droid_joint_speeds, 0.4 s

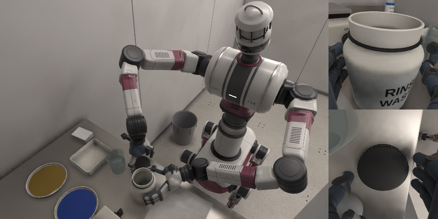R joints -60 142 -125 95 105 67 45, 584 -230 32, 0 0 -100, -100 -8 0, 91, tips 0 -55 145, 23 52 147, 0 53 147, -23 52 147. L joints 89 16 70 92 -27 40 25, 673 -127 62, 74 -66 -14, -67 -75 0, 112, tips 0 66 145, 23 -63 147, 0 -64 147, -23 -64 147. Torso joints 168. Camera 1003 200 896, -60 -43 -68, -58 81 0

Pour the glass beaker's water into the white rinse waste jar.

[0.29, 0.00, 0.01, 0.36, -0.41, 0.27, -0.04, 0.29, 0.000, 0.004, 0.000, 0.000, -0.005, 0.001, 0.000, 0.000, 0.000, 0.000, -0.007, 0.001, 0.20, 0.30, -0.11, 0.72, 0.33, 0.41, -0.24, 0.04, 0.000, 0.000, 0.000, 0.000, 0.000, 0.000, 0.000, 0.000, 0.000, 0.000, 0.000, 0.000, 0.000]
